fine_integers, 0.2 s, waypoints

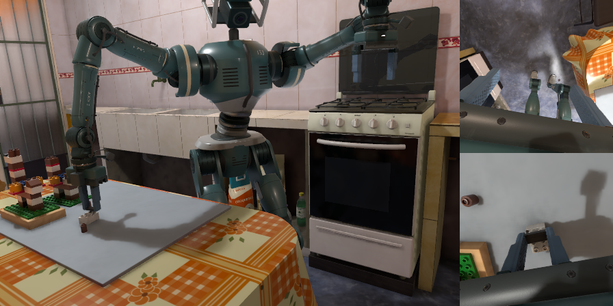R 226 -573 50, 0 -1 -100, 69 72 -1, 31. L 515 213 374, 0 0 -100, 0 -100 0, 110. Base. Camera 1267 -522 411, -91 35 -23, 37 93 -6
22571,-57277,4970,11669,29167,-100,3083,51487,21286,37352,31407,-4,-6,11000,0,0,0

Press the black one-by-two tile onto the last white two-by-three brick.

22572,-57276,4470,11662,29171,-107,17,51491,21287,37348,31407,-4,-8,11000,-34,-7,-2
